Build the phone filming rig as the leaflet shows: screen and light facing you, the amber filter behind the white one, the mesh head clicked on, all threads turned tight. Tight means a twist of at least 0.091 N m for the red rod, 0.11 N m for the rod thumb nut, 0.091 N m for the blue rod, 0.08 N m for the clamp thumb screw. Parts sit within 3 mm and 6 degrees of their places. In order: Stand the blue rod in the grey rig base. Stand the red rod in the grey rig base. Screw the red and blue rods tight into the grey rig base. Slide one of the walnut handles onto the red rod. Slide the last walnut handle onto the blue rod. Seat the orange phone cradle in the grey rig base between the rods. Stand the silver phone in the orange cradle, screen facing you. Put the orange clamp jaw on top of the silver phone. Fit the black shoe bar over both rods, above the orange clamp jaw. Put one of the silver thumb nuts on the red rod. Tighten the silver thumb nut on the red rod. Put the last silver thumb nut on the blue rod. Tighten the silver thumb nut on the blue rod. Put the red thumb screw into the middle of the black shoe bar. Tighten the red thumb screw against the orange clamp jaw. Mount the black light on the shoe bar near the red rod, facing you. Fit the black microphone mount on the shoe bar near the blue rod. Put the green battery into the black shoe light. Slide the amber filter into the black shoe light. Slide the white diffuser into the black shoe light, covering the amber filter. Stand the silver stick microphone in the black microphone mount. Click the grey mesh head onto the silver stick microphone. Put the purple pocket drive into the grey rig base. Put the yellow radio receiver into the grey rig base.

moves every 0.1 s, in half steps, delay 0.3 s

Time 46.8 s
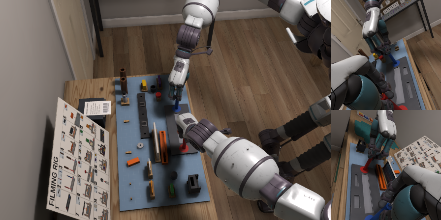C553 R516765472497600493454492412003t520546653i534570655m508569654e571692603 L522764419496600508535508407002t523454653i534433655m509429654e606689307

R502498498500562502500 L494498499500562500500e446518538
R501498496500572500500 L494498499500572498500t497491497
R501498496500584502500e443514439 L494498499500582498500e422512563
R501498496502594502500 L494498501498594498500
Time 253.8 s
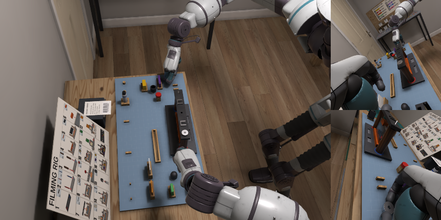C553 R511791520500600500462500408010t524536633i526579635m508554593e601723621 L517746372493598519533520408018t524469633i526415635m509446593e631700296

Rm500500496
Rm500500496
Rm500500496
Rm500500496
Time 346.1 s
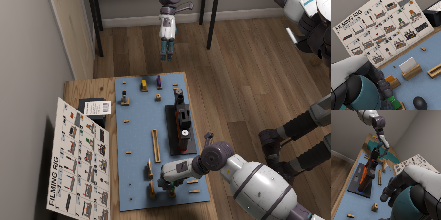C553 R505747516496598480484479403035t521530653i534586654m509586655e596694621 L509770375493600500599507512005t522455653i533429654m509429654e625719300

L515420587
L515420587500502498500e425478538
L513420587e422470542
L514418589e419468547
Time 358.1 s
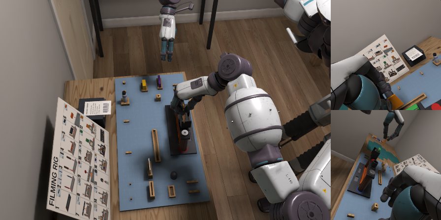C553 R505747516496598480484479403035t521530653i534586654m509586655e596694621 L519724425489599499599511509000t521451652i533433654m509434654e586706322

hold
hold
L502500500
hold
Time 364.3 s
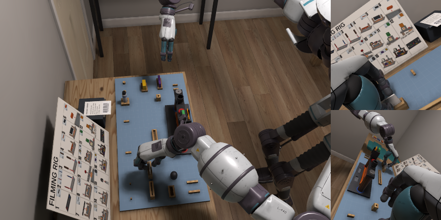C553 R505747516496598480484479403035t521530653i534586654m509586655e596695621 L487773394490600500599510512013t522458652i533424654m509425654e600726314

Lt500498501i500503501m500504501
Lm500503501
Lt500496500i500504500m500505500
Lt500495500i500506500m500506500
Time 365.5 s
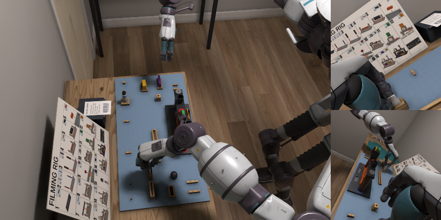C553 R505747516496598480484479403035t521530653i534586654m509586655e596695621 L487773395490600500599510512000t522452653i534433655m509433655e600726314

hold
L500490500
L500478500
L500466500
L500460500
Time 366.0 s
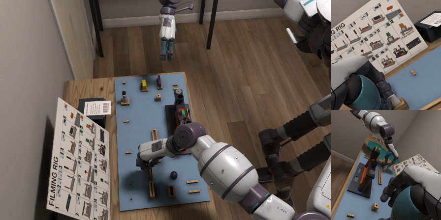C553 R505747516496598480484479403035t521530653i534586654m509586655e596695621 L487773395490600500599510512000t522451653i534433654m509433655e600726314

L500462500
L505464503
L522452522
L542434543e488472502
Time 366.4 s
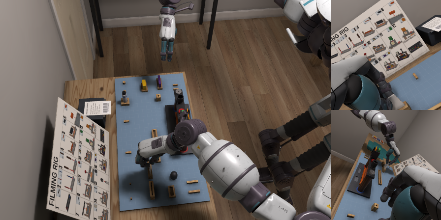C553 R505747516496598480484479403035t521530653i534586654m509586655e596695621 L487767394490599499599510512000t522451653i534433654m509434655e600724314

L555422557e483466505
L560416563e477466510
L562416566e472466513
L562414564500502498500e467464518
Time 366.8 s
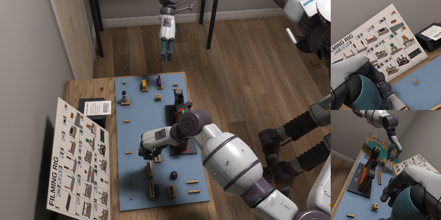C553 R505747516496598480484479403035t521530653i534586654m509586655e596695621 L491757399490599500599510512000t522451653i534433654m509434655e599720314

L562416562e463462523
L560412565e458458528
L562412564e457454530
L562424566
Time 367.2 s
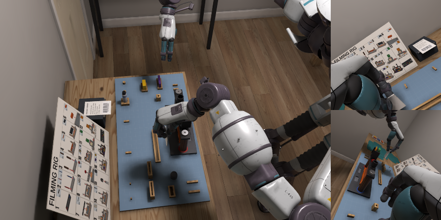C553 R505748516497598480484479403035t521530653i534586654m509586655e596695621 L504739412489599500599511511000t522451653i534433654m509434655e594713316

L560462563
L552506556
L535540535
L515550516
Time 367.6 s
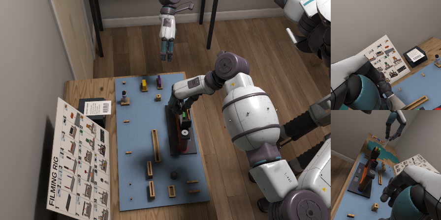C553 R505747516496598480484479403035t521530653i534586654m509586655e596695621 L517721425489599500599511511000t522451653i534433654m509434655e585704322

L503536504
L500514500
Le503494495
hold
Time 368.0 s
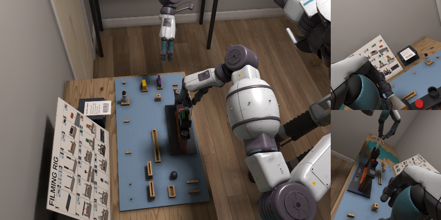C553 R505748517496598480484479403035t521530653i534586654m509586655e596695621 L525727433490599499599510511000t522451653i534433654m509434655e581707326

hold
L500502500498504498500
L500504500496506499500
hold
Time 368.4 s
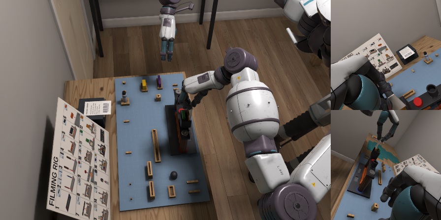C553 R505747516496598480484479403035t521530653i534586654m509586655e596694621 L525728433490600499599510511000t522451653i534433654m509434655e581707326

hold
hold
L500502500
L500506500
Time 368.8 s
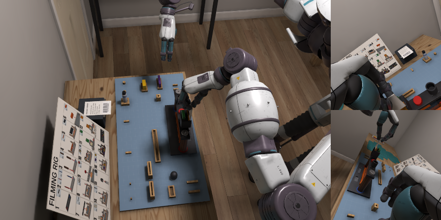C553 R505747516496598480484479403035t521530653i534586654m509586655e596694621 L525729433491600498599509508000t522451653i534433654m509434655e581707326

L500510500
L500512500
L500512500
L500512500
L500510500
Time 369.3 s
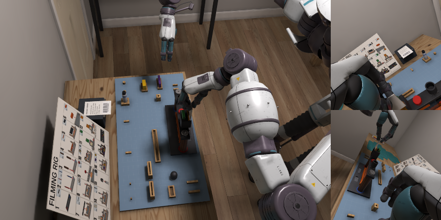C553 R505747516496598480484479403035t521530653i534586654m509586655e596694621 L525730433491600498599509508000t522451653i534433654m509434655e581708326

L500510500
L500512500
L500512500
L500512500
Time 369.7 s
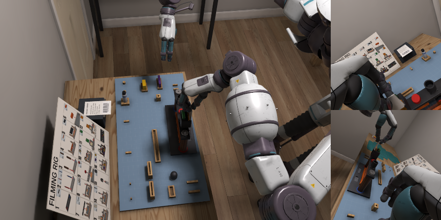C553 R505747516496598480484479403035t521530653i534586654m509586655e596694621 L525732433491600498599509508000t522451653i534433654m509434655e582709326

L500512500
L500512500
L500510500
L500510500
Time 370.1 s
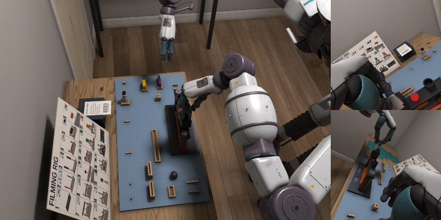C553 R505747516496598480484479403035t521530653i534586654m509586655e596694621 L525735433491600498599509508000t522451653i534433654m509434655e582711326

L500512500
L500510500
hold
hold
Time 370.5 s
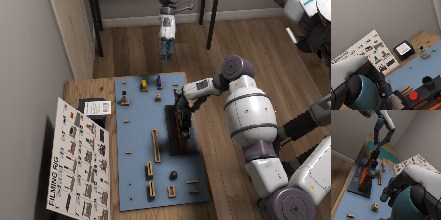C553 R505747516496598480484479403035t521530653i534586654m509586655e596694621 L525737433491600498599509508000t522451653i534433654m509434655e582712326

hold
R476510482502510500500t500499500i500501500m500502500
R451520462504522499500 L498500500t501488496i498505498m500507496
R429528443506532499500m500501500 Lt500496499i499502500m500502499
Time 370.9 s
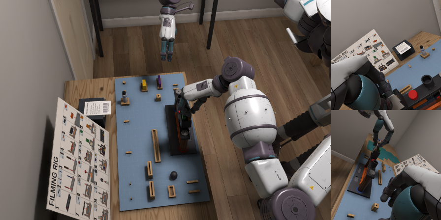C553 R505747516496598480484479403035t521530653i534586654m509586655e596694621 L525739433491600498599509508000t522451653i534433654m509434655e583713325

R418532437508538499500i500501500e433484457 Lt500501500i501500500m500499500
R413534432506540499500e425476446 Li501500500e500492500
R411532432506542499500e424472440 L500498500t500501500i500499500m500499500
R411530432506542499500e421472431 Li500499500
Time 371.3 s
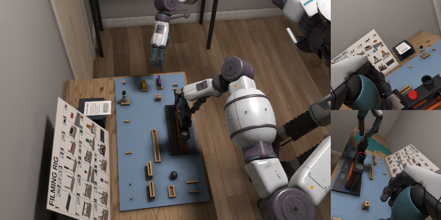C553 R494752508495599484468483407037t521529653i534587654m509587655e589694617 L525738433491600498599509508000t522452653i533432655m509433655e583713326

R413534432506542499500e422472424 L502496500500502498500t500502500i500497500m499497500
R413532432506540499500e422470416 L499472494500504500500t500505499i500495499m500495499
R416528436506538499500 L497450484500510502500
R432526447506532499500 L496464452500528502500t500503500i499498500
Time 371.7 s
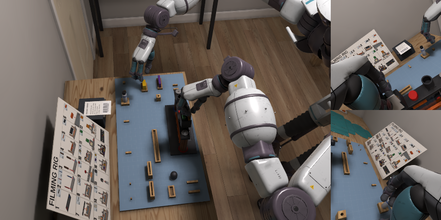C553 R475759495495599490441489420038t521529653i534587654m509587655e572689604 L525738433491600498599509508002t522453653i534431655m509432655e582712325

R448520460504524501500 L494490418501550504500
R472510479502514502500 L492514396503562506500
L491524392505564505500t500499500e658508405
L490528400507560505500e640492429
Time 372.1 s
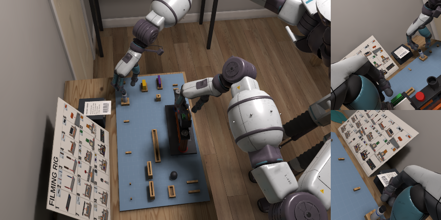C553 R459765483496600495423493436038t521529653i534587654m509587655e557685586 L524732427490599498599510493011t522458653i534427654m509427654e587709320

L490526408507556505500e615486449
L488526411507554503500e591492464
L486528411507552503500
L486528411507550503500
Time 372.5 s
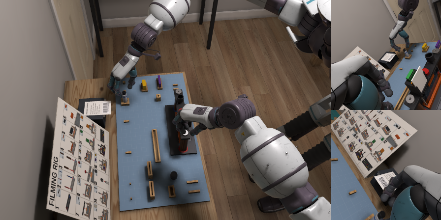C553 R457766481495600496421493439038t521529653i534587654m509587655e554685583 L522736406487599505586514451010t522457653i533427655m509427654e617709301

L486526411506552501500
L487526413506552501500
L489524425504546501500
L491520439504538499500
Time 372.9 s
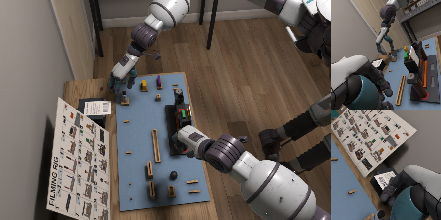C553 R457766481495600496421493439038t521529653i534587654m509587655e554685583 L519741388488598513562518423010t522457653i533427655m509427654e632709296

L495512462502524500500
hold
R500500500
hold
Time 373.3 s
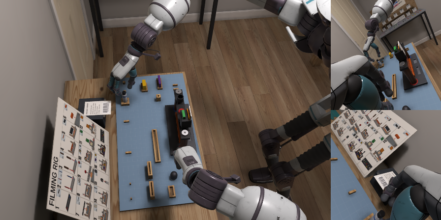C553 R457766481495600496421493439038t521529653i534587654m509587655e554685583 L517745373492598520535522409010t522457653i533427655m509427654e631713297

Rm500499500 L500502500
R500516500
R500536500t500504500i499499500m500498500e495512495
R500548500t500501500i500498500m500499500e495516495
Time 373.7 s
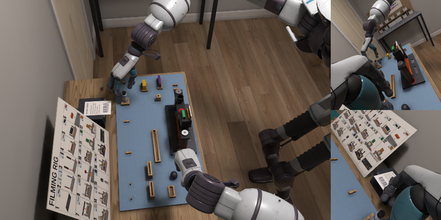C553 R457766481495600496421493439038t521529653i534587654m509587655e554685583 L517746373492598520533521408010t522457653i533427655m509427654e630714297

R498544500500500502500t500502500i500499500m500499500e495516495
R500532500t500499500i500501500e495512495 L500500500
Rt500500501i500501500
Rt500504499i500498500m500498499
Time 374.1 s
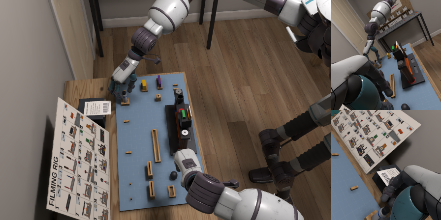C553 R457773481495600496421493439034t522531653i534586654m509585654e553687582 L517746373492598520533521408010t522457653i533427655m509427654e630714297

Rt500499500i500501500m500499500
Rt500502500i500497500m500496500
Rt500502500i500496500m500496500
Ri500496500m500495500
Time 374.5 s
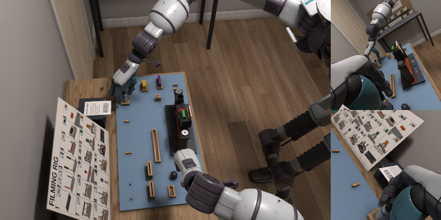C553 R457776481494600496421493439032t522533653i534586654m509584654e553688581 L517746373492598520533521408010t522457653i533427655m509427654e630714297

Rt500504500i500496500m500496500
Ri500496500m500496500
Rt500503500i500496500m500495500
Rt500503500i500496500m500496500
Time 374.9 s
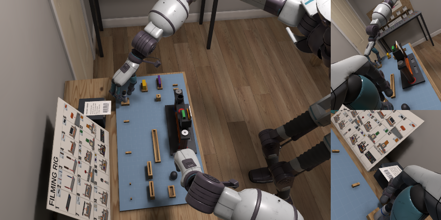C553 R457776481494600496421493439026t522535653i534582654m509579654e553688581 L517746373492598520533521408010t522457653i533427655m509427654e630714297

Rt500503500i500496500m500496500
Rt499503500i500496500m500495500
Rt499504500i500496500
Rt499499500i500496500m500501500
